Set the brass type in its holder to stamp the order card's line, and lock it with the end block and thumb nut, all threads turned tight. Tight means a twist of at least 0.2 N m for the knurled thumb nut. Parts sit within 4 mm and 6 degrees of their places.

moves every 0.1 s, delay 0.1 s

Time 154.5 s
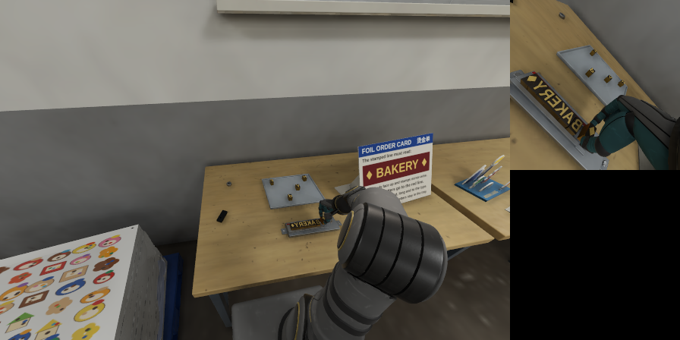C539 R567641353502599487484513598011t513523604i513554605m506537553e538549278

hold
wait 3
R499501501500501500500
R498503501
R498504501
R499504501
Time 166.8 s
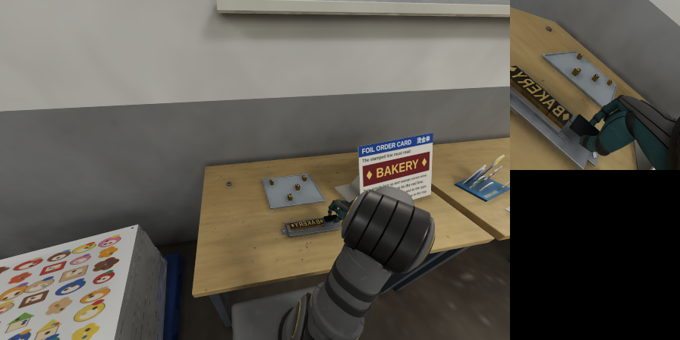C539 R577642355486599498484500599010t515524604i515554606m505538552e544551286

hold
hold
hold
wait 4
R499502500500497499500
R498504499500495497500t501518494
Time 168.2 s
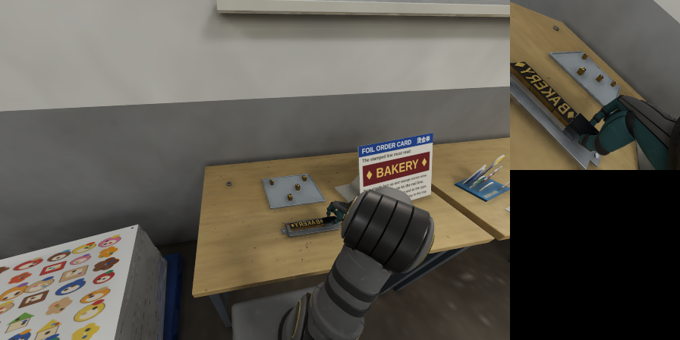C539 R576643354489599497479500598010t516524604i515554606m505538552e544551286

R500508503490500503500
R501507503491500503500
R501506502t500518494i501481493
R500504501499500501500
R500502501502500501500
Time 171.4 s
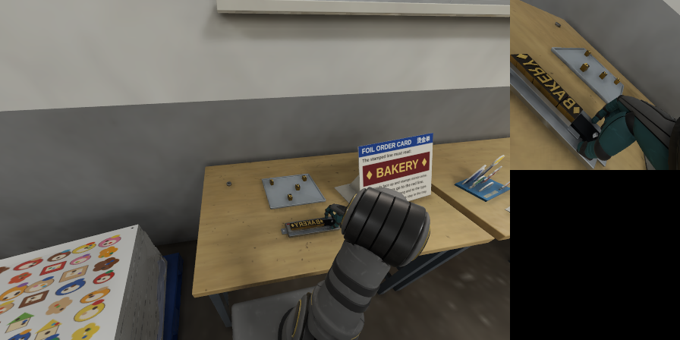C539 R575647354490599497478500598023t513515604i513564605m505536562e545552288

R500476501
R500473501
R500476500
R500481500
R500486501
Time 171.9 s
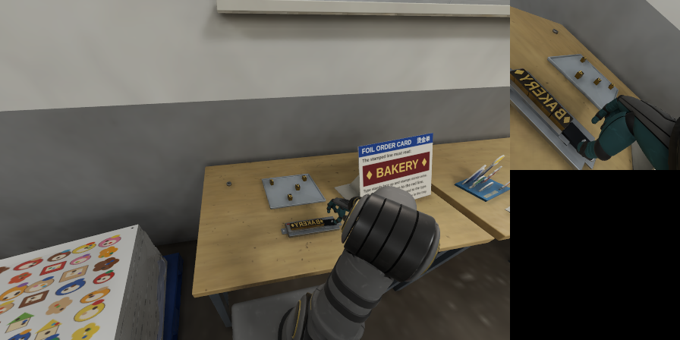C539 R575638354490599498478500598023t513515604i513564605m505537562e542550283

R500492501
hold
hold
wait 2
Ri500501500
Rt500494501i501508501m499501510
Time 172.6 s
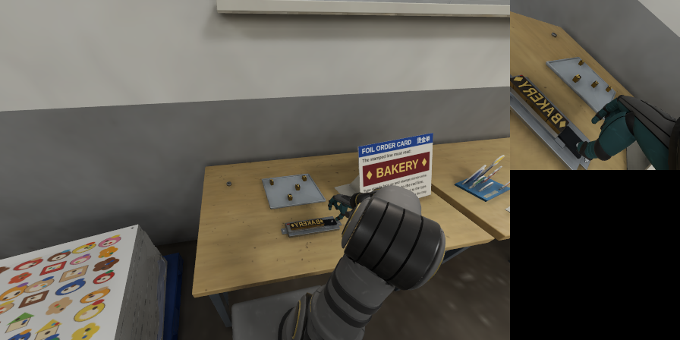C539 R575634354490599497478500598023t513515604i513564605m505537562e542550281

Rt500485501i504514501m499508527
Rt500479500i504520500m499532540
Rt500480498i505517498m500550532
Ri504511498m501540516
Rm501525502
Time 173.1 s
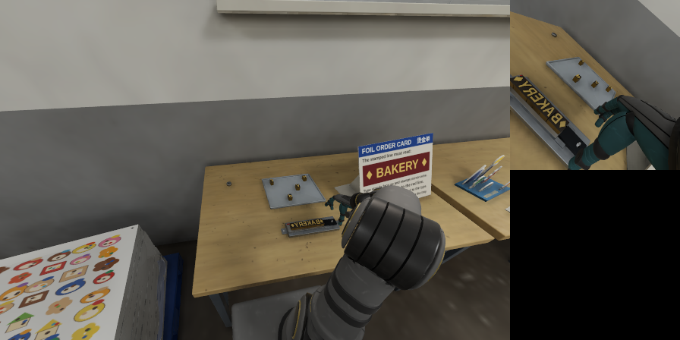C539 R575634354490599497478500598074t513493604i518586605m504573605e542550281

Ri502503499m501511499
hold
hold
R493500504t500508501i500497501m500496500
R484500509t500513501i500491501m500490500
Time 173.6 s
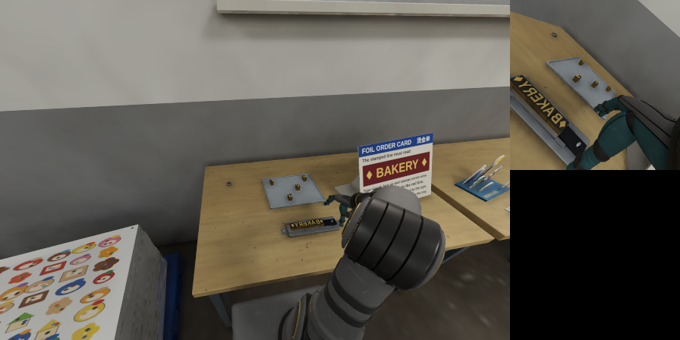C539 R575634354490599497478500598081t513489603i520588605m505589605e542550281

R468500517501499500500t500516501i500488500m500488500
R455501524501498499500t500513500i500490499m500488500
R446501529500497499500t500513500i500491499m500488500
R442501531500497499500t500507500i500489500m500488500
R441501532500497499500t500506500i500494500m500495500
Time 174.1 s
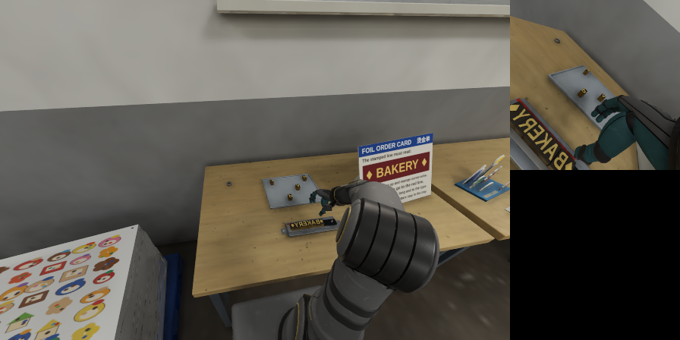C539 R559635363491600497476500597050t513510604i520573605m505572605e539549280

R440501532501496498500i500494500m500495500
R440501532501496498500t500503500i500499500m500499500
R440501532501496498500t501509499i500497500m500496499
R440501531501496499500t500501500i500499500m500499500
R440501531501496499500t500507499i500495500m500495499
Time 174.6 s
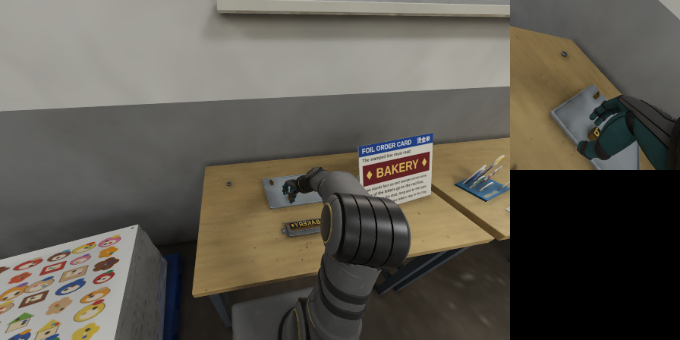C539 R532635377494600498471501596035t513518604i520565605m505565605e535550286

R440501531501495498500t500496500i500499500m500500501
R440501532501495498500
R440501532501496498500
R440501532501496499500i500501500m500501500
R440501532502496499500
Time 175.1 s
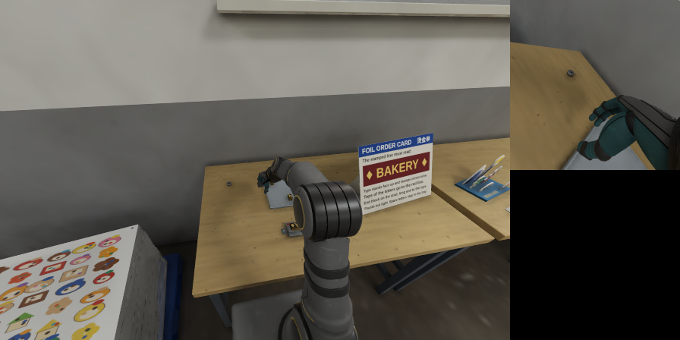C539 R508636390497600498465501594036t513515604i520564605m505564606e528555297

R441501532502496499500
R441501531501496499500
R443501530501497499500
R448502527501497499500
R455502525
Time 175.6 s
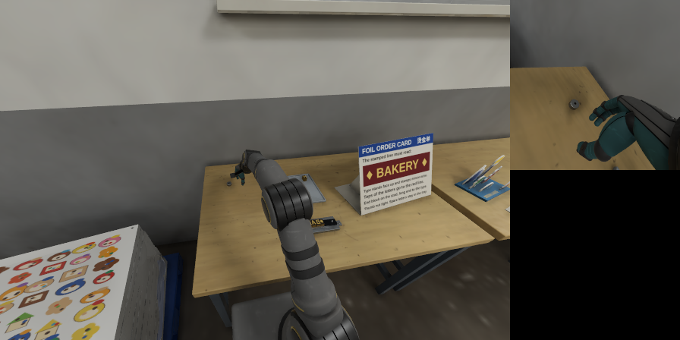C539 R479636404499600499459501591038t513514604i520564605m505565605e515566309

R464504520501498500500
R472506516
R482507511501499500500
R490508506
hold
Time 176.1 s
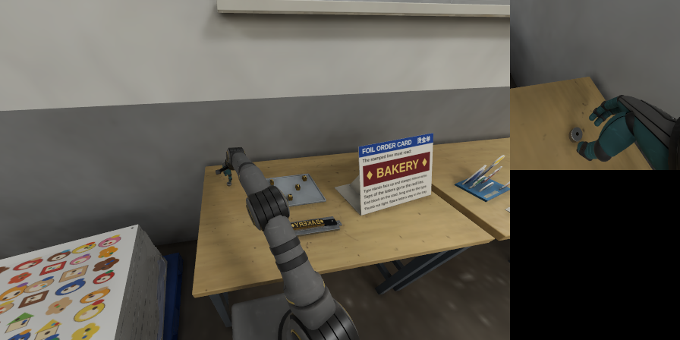C539 R466638412500600499457501590038t513514604i520564605m505565605e507579317

R499503501
hold
hold
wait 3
R502499500
hold
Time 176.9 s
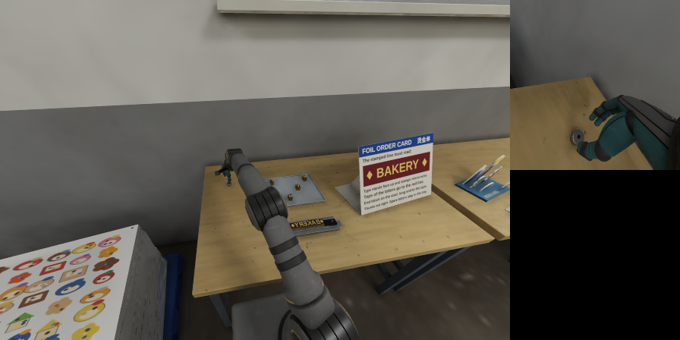C539 R464640412500600500457500590038t513514604i520564605m505565605e506581317

hold
hold
R501505501
R502511502
R502520503
R502525504500501499500
